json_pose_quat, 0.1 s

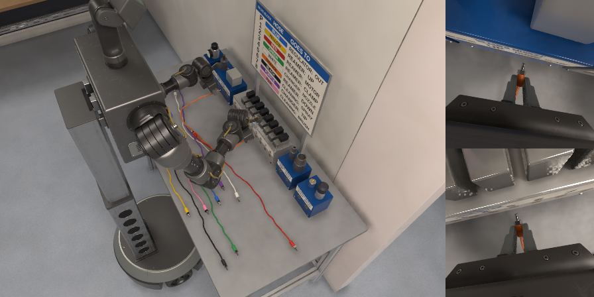R 524 -42 54, 30 2 -96, 0 -100 -2, 14. L 521 305 58, 31 0 -95, 1 -100 0, 14. Base. Camera -52 -906 1437, 26 51 -82, 89 -46 0
{"right": {"position": [0.524, -0.042, 0.054], "rotation": [0.009, -0.989, 0.000, -0.150], "gripper": 0.014}, "left": {"position": [0.521, 0.305, 0.058], "rotation": [0.001, -0.988, -0.003, -0.155], "gripper": 0.014}, "base": [0.000, 0.000, 0.000]}

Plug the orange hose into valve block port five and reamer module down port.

{"right": {"position": [0.530, -0.041, 0.057], "gripper": 0.000}, "left": {"position": [0.527, 0.305, 0.058], "gripper": 0.000}}
